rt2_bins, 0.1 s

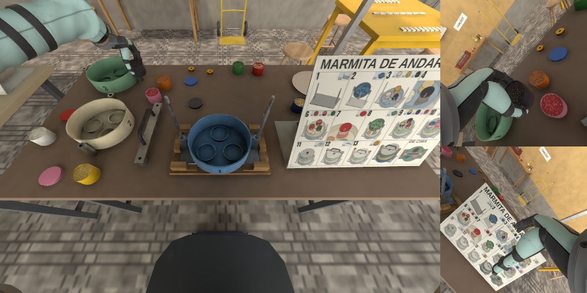R 399 -410 338, -1 0 -100, 99 17 -1, 81, tips 13 -10 103, 18 89 104, 3 90 105. L 729 300 129, 0 0 -100, -100 5 0, 48, tips 13 -9 104, 18 -70 105, 3 -69 105. Base. Head 0 43. Camera 220 0 436, 51 0 -86, 0 -100 0

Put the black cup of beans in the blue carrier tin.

0 128 128 128 128 128 128 0 128 128 128 128 128 128 128 128 128 125 110 131 128 128 120 151 127 127 128 128 128 128 128 128 128 128 128 128 128 128
